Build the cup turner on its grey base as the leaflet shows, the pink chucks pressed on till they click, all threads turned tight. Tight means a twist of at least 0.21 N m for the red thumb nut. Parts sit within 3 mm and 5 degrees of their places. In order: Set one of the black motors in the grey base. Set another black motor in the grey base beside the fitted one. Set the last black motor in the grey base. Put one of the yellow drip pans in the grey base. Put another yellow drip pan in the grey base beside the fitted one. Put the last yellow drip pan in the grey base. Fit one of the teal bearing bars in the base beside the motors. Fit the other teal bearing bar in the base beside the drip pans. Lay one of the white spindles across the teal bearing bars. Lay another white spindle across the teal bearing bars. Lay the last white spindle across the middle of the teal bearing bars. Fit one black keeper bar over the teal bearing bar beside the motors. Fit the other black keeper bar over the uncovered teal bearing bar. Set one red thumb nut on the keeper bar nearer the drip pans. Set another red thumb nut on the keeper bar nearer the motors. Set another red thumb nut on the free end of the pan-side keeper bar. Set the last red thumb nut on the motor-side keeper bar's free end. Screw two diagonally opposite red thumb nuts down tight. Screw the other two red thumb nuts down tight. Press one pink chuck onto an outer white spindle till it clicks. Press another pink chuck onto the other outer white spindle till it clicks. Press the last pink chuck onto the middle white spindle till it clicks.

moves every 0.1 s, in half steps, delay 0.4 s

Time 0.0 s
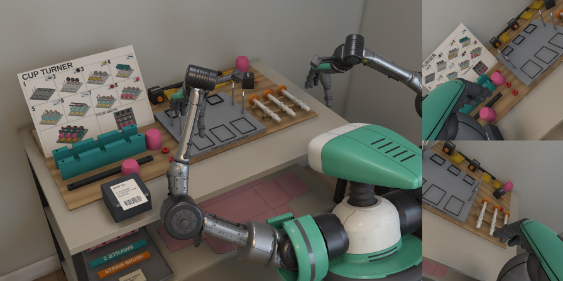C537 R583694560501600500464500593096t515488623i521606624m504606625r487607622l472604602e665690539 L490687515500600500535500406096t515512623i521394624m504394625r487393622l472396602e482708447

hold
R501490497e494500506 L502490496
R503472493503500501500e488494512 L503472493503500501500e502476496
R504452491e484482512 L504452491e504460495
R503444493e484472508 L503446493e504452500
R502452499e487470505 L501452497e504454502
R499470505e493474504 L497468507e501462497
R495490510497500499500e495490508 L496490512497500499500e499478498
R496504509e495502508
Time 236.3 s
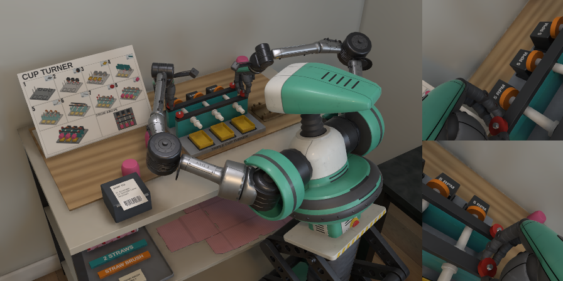C537 R531736632501600501456500590018t512526623i525559625m506559625r490542557l478541551e626691627 L465735613500600501509501400018t520473624i523439626m505443625r490459557l478459551e468708507

R501498497500530500500t512527490
hold
Rt514528490m499483492 Lt491475491
hold
R501498497500504500500 L505498497499504498500
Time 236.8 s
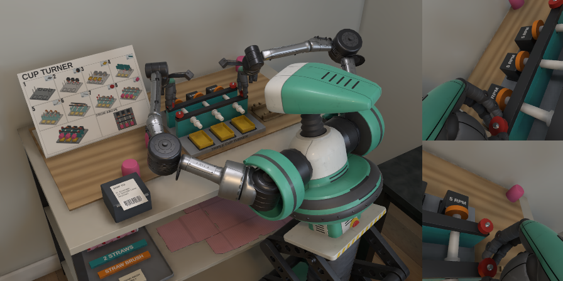C537 R531736632501600500499500600018t511526623i525558625m507560625r490543556l478542551e616686625 L465735613500600501488501401017t519473624i524439626m505443625r490457556l478458551e468711509

R501498497500520500500t513529490m497482491e483488491 L505498497499520498500
R500498496500538500500 L505498497498538501500
R500498496500548500500 L504498495500548500500
R501498495500546500500t507527490m495480490 L504498495500548500500
R502498496500530500500 L504498495500532500500
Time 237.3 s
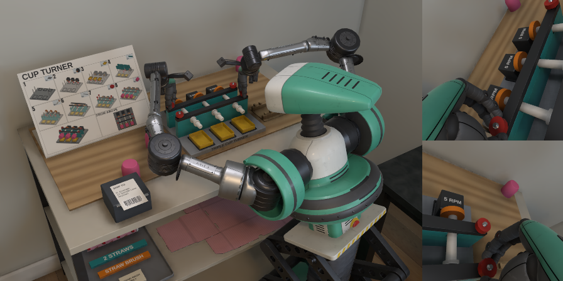C537 R532736632501600500501500600018t513525624i525558625m509560626r490543556l478542551e615686625 L465735613501600501486501401017t517473624i524439626m505443625r490457556l478458551e468711509

R502498496500514500500 Lt492475490m500510495
Ri496490496m495479489
hold
hold
R504498495500520500500i498488495m505488494 L505498497499488498500t495487497i499510497m501505498e498492492
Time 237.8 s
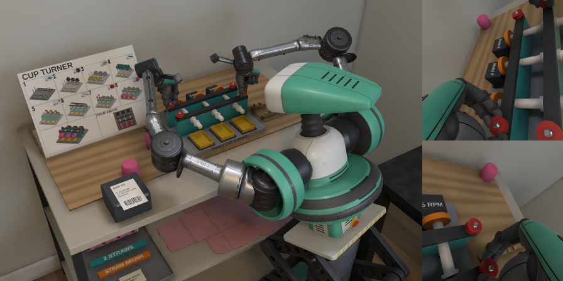C537 R531736633501600500532500595017t517526624i525557624m510561626r490543556l478542551e608684623 L465735613500600501457501410017t517473624i524439626m505443624r490457556l478458551e470713515

R504498495500540500500e471484483 L505498497499474498500t500500501i500501500m500501500
R502498496500550500500e461478474 L504498495500478500500t500501500i500499500m500499500
R501498497500548500500t508526490m501482491 Li499498500m500498500
R502498499500532500500 Lt500502499i499498499m500498499
Lt500503499i499498499m500498499
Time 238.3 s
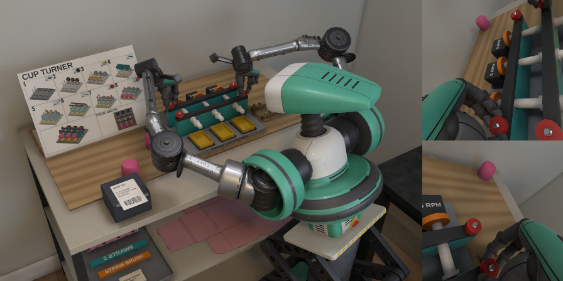C537 R531736632501600500539500592016t517527623i524558625m503559625r490543556l478542551e605683621 L465735613501600501462501408018t517474624i524438626m505443625r490457556l478458551e469712513

Lt499507500i500490499m500487500r500501504l501502502
Rt511527490i495485494m495480490 Lt499505501i500492500m501485500l500501503
Lt499501501m502488500r500502506l501502505
Rm499483491 Lm501497500r500501504l500501504
Rm505490495 Lt499498500m501502501r500500504
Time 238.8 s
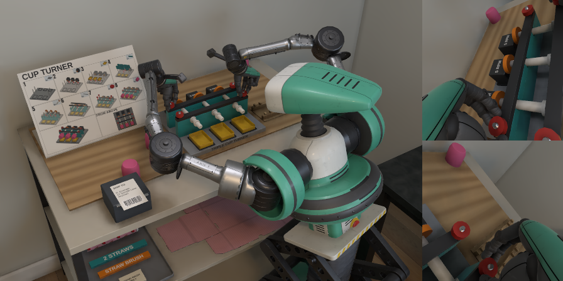C537 R532736632501600500562499579019t515526623i525560625m510560625r490543556l478542551e600681619 L465735613500600501468501405026t517477623i523434625m504439625r490457556l478458551e469712512

L499498498r500500503l500500502
Rt508527490m501487493 L496500498
Lr500500502l501500502
Lr500500502
hold
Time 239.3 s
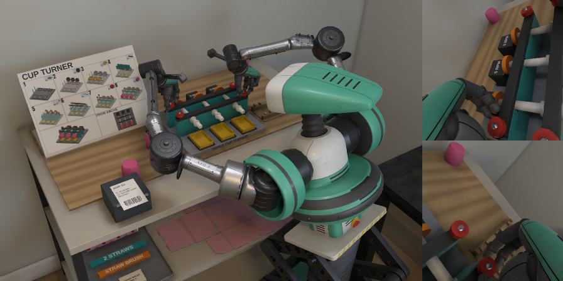C537 R532736632501600500562499579017t517526624i523561626m505557625r490543556l478542551e600681619 L466735613500600501468501405037t516479624i523427625m506427625r490459563l478460557e469712512

hold
R494498501501520502500
R494498501501538502500e474492483
R494498501500548500500e467486476 Ll500501501
R496498500500546500500
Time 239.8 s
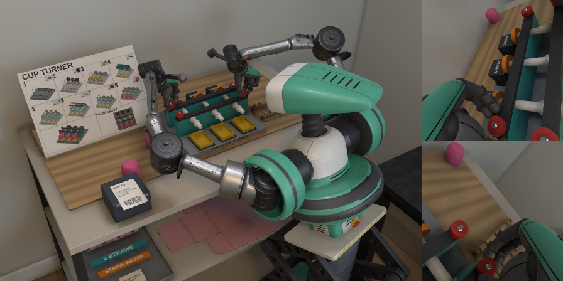C537 R532736632501600500562499579017t517526624i523561626m505557625r490543556l478542551e600681619 L465735613500600501468501405037t515479624i523427625m506428626r490459566l479460559e469712512

R497498502501532502500
hold
hold
hold
R496498500498524501500t506526491m500484492e484496489
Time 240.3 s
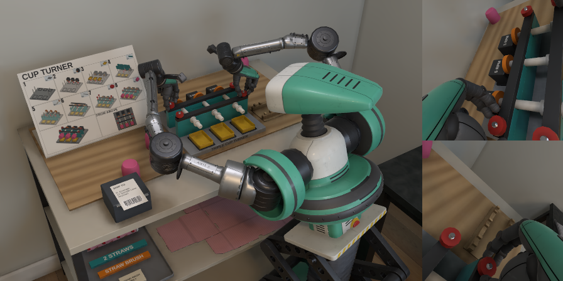C537 R532735632501600501583499555018t515527623i524560625m505559625r490543556l478542551e594680616 L465735613500600501468501405037t515479624i523427625m506428626r490459566l479461560e469712512

R496498500498548501500e471490475
R497500499500572500500e459484462
R498500497500582500500e455484457
R498498497500580500500e457490460
R498498497501566502500i498487495m501482491e467496468
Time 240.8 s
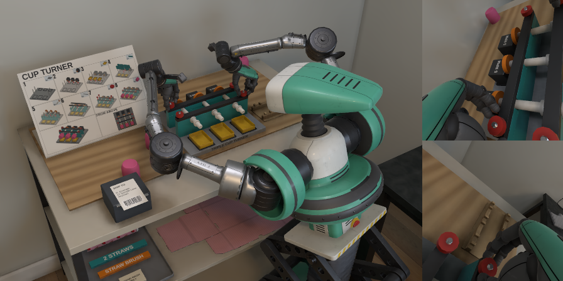C537 R532735632500600500593500536017t515527623i523559625m504560625r490543556l478542551e592679614 L465735613500600501468501405037t515479624i523427625m506428626r490459566l479461560e469712512

R498498497501540502500
R497498495498518501500
Rt513526491m500480490
hold
R498498497501502502500
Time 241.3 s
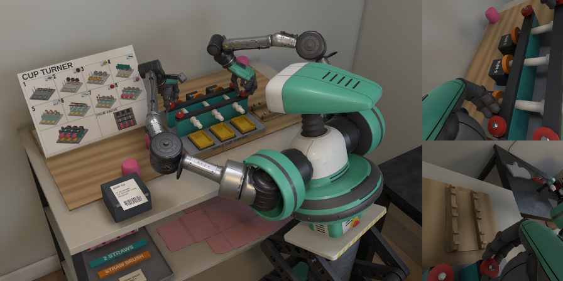C537 R532735632500600501599500486017t512527623i525557625m505562626r490543556l478542551e583677605 L465735613500600501468501405037t515479624i523427625m506428626r490459566l479461560e469712512

hold
Rt513527490i495487494
Rt507514496i497493497m497490496
R497500499500500500500t499500500i500499500m500499500
Rt500499500i501500500m501501500
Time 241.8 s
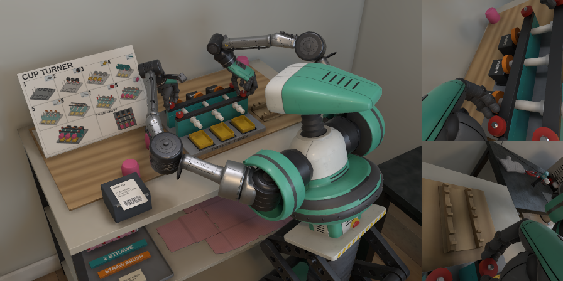C537 R532735632500600501599500484018t513527623i526558625m510562626r490543556l478542551e583677606 L465735613500600501468501405037t515479624i523427625m506428626r490459566l479461560e469712512

R496500500500498500500t500499500i500500499m501501500
R498500501499494503500t501498500i499501500m500501500 L500500500498500501500
R498500501499490503500t501497500i499501500m500502500
R500500500500472500500t501495501i500509500m499508499r500498504l500499503e511498507
R500500500502448499500t502498501i499510499m498508499e521502520
R500500500500420500500t502500500i498508499m496505499r500498507l501498506e539500530
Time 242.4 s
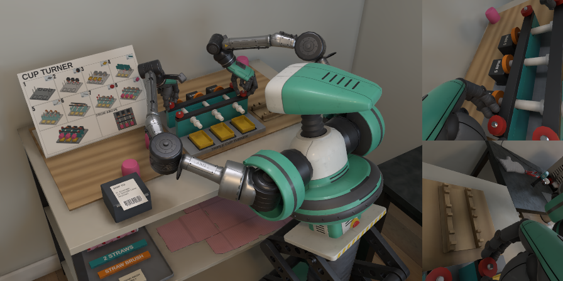C537 R532735632501600501599500485023t512525623i527561625m511565626r490543556l478542551e583677606 L465735613500600501468501405037t515479624i523427625m506428626r490459566l479461560e469712512

R501498502500398500500t501502500i498502500m497500500l501499503
R501496502500384500500m498498500r500500504
R502498499500380500500r500500502l500500502
R499500498500380500500r500500502e590502537
R500500500500380500500t501500500i500499500e598530555
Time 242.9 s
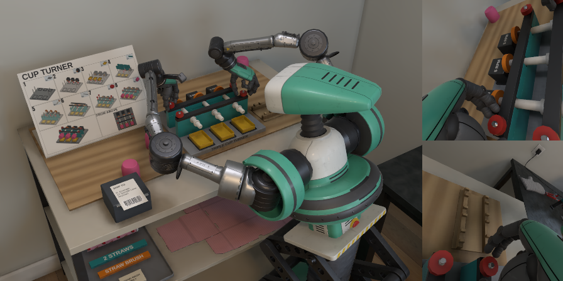C537 R531735632500600500596500528035t514522624i525572625m507573625r490541562l479540556e590676610 L465735613500600500468500405037t515479624i523427625m506428626r490459566l479461560e469711512

R500498500501380502500r500500501l500500502e603556567
R501500502501380502500e605576566
R503498501501380502500
R503500501500380500500
R502498499500380500500 L500498500
